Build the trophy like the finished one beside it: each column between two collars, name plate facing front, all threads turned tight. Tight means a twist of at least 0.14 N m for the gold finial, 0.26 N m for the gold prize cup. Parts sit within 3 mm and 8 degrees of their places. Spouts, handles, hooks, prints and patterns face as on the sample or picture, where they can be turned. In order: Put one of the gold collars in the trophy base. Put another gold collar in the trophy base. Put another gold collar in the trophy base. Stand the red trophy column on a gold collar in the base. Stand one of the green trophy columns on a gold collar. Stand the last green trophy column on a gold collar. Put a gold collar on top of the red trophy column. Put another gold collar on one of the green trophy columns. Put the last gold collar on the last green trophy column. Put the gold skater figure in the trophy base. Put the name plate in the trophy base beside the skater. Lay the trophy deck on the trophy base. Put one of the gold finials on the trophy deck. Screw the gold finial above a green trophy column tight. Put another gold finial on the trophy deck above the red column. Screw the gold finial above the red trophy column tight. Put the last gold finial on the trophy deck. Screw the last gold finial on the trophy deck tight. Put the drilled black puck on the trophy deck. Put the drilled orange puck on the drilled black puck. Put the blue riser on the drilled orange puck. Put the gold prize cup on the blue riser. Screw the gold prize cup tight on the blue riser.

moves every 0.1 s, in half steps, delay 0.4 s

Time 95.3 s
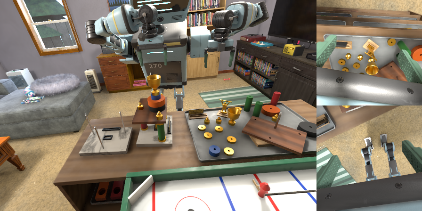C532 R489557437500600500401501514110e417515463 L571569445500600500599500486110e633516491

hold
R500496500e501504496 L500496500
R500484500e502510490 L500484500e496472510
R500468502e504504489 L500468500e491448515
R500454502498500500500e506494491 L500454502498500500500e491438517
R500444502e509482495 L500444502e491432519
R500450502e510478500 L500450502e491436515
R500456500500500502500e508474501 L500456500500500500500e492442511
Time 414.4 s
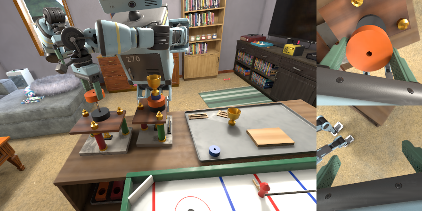C532 R386545449519596482435499424110e327539496 L427567384500600500421500561071e496523419

L500510500
L500522500
L500526498
L500522500
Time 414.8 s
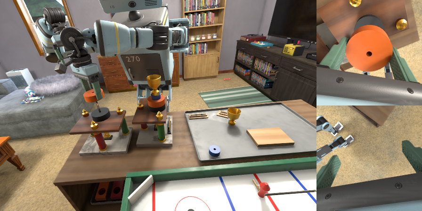C532 R386545449519596482435499424110e327539496 L427567384500600500421500561071e495523419

L500518500
L500516500
L500510500
L500504500
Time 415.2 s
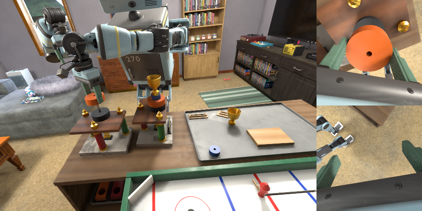C532 R386545449519596482435499424110e327539496 L427572384500600500421500561071e496525419

hold
hold
L500512500
L500526500
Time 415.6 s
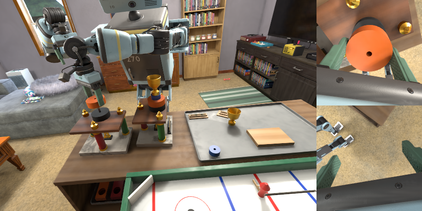C532 R386545449519596482435499424110e327539496 L427575384500600500421500561071e496527419

L500536500
L500536500
L500532500
L500524500
hold
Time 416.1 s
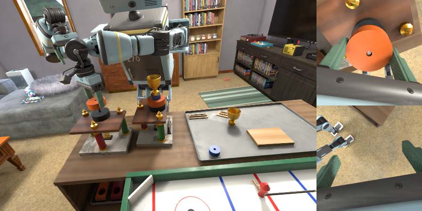C532 R386545449519596482435499424110e327539496 L427577384500600500421500561071e496529418

hold
L500500500
hold
L500500500500500500515
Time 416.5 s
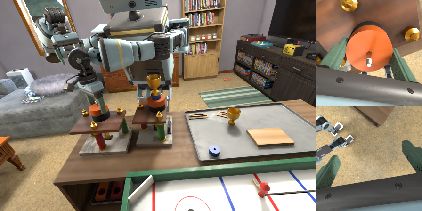C532 R386545449519596482435499424110e327539496 L427584384500600500421500561071e496533418

hold
hold
hold
L500496500
L500480500
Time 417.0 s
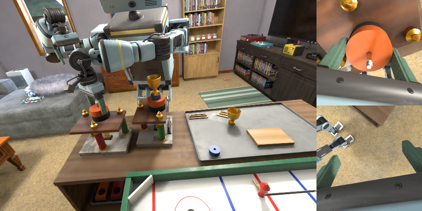C532 R386545449519596482435499424110e327539496 L427585384500600500421500561080e497533418

L502460500
L512438495500498500500e508460499
L529428487500496500500
L554434475500492500500
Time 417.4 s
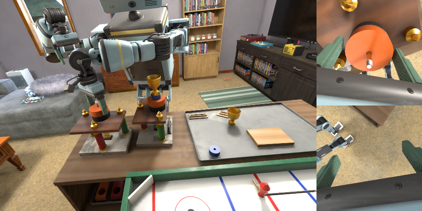C532 R386545449519596482435499424110e327539496 L427584384500600500421500561086e497533418

L575452467500488500500
L590466462500486500500
L594478460500486500470
L596490460502486500500e575494487
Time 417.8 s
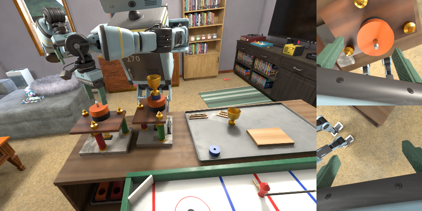C532 R386545449519596482435499424110e327539497 L431571382500600500420500560086e499526418

L596496462502484500500e579494493
L598502465500484500500
L597508467500484498500
L597520469500484498500
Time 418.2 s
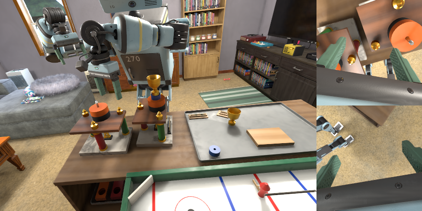C532 R386545449519596482435499424110e327539497 L451564374499600500414500551072e514523414

L595528472500484500500
L595536474500484500500e574516509
L592542476500484500500
L588548480500484500500
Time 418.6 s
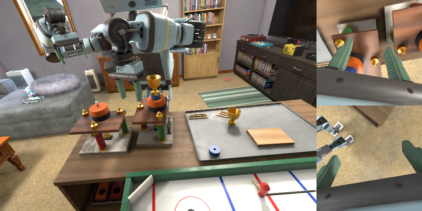C532 R386545449519596482435499424110e327539497 L472565367500600500408500540056e530523412

L586556482500484500500
L582560485500486500500
L579566487500486500500
L577568489500486500500e547524518
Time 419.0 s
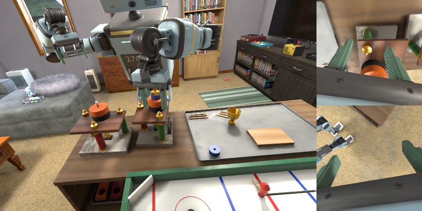C532 R386545449519596482435499424110e327539497 L492573361500600500404500529056e546527414

L575570491500486500500
L575570491500486500500
L577572491500486498500
L577568489498486500500
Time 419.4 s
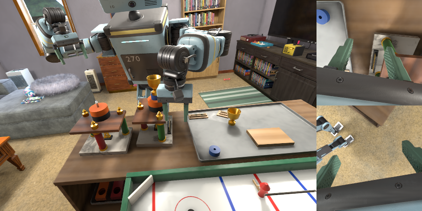C532 R386545449519596482435499424110e327539497 L510587358499600500402499518056e558534417

L575568489500486500500
L571566490500486500500
L563560492500488500500
L551546493498492500500
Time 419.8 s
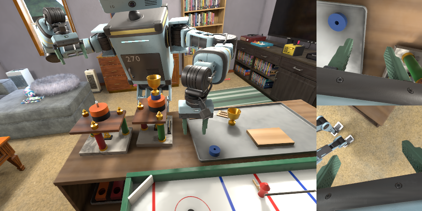C532 R386545449519596482435499424110e327539497 L526602356500600500400500508056e566540421

L537532495498494500500
L518516498
hold
hold
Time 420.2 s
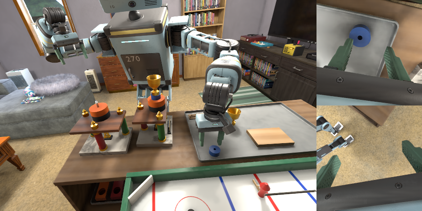C532 R386545449519596482435499424110e327539497 L541616354500600500400500498056e570546424

hold
hold
L500500500
L500506500e496496496
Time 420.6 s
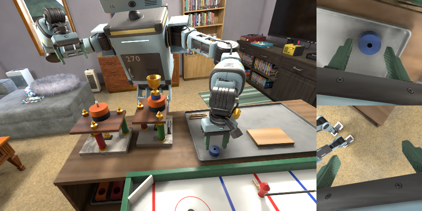C532 R386545449519596482435499424110e327539497 L544619354500600499400500496056e571548425

L500518500
L500526500
L500530500
L500522498
hold
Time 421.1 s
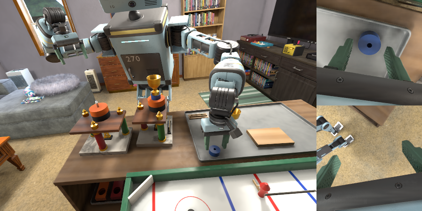C532 R386545449519596482435499424110e327539497 L544619354500600499400500496056e571548425

L500502500
L500500500500500500482
hold
L500502500
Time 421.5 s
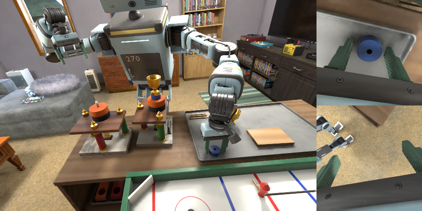C532 R386545449519596482435499424110e327539497 L544625354500600499400500496056e569550424

hold
hold
hold
L498482500
